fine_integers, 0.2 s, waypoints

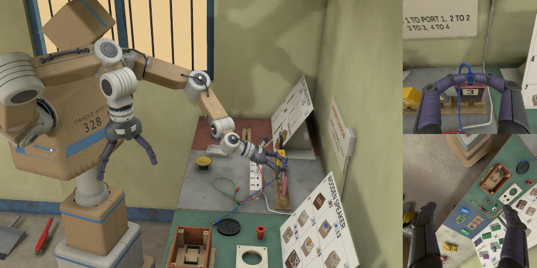R 342 -260 1251, 0 0 -100, 64 77 0, 126, tips 0 -74 146, 0 74 147. L 670 325 977, 90 24 -37, 26 -96 0, 7, tips 0 13 130, 0 -11 131. Base. Camera 858 -1056 1854, -32 82 -48, 93 36 -1
34207,-26010,125109,-10732,-29525,-12,12610,0,-7440,14611,0,7368,14672,66998,32510,97676,-24650,-3326,-16701,702,0,1267,12980,0,-1095,13086,0,0,0

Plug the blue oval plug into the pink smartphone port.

34211,-26006,125108,-10732,-29522,0,12610,0,-7436,14613,0,7361,14675,67014,32467,97189,-24654,-3323,-16696,0,0,556,12577,0,113,12445,10,4,-4
